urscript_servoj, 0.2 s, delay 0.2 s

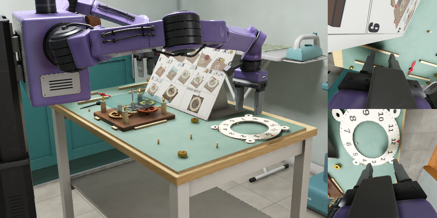R joints 104 42 65 76 -48 -94 39, 596 -279 104, -1 0 -100, 33 -94 0, 61. L joints 131 60 33 98 -49 -82 -24, 505 385 96, 0 -1 -100, -95 -32 0, 41. Torso joints 754. Base. Camera -139 -1334 501, 37 88 -30, 92 -40 -2
servoj([1.8176, 0.7341, 1.1387, 1.3290, -0.8292, -1.6372, 0.6778]) # right
rq_move(90) # right
servoj([2.2930, 1.0527, 0.5776, 1.7029, -0.8521, -1.4236, -0.4143]) # left
rq_move(144) # left
set_torso([0.754])
set_base([0.000, 0.000, 0.0000])

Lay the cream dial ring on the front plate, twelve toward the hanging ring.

servoj([1.6656, 0.5847, 1.1498, 0.9433, -0.8220, -1.5801, 0.5621]) # right
servoj([2.2059, 1.0680, 0.6272, 1.6850, -0.9103, -1.3944, -0.6880]) # left
set_base([0.000, 0.000, 0.0002])
